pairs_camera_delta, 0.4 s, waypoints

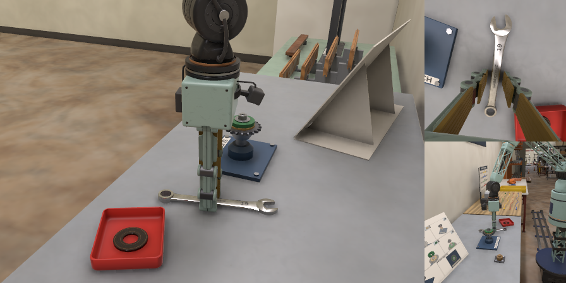R -4 98 753, -2 89 46, -15 45 -88, 36. Camera 457, 2 -89 -46

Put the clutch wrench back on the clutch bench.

position x=+0 y=-50 z=-24 grip=+40
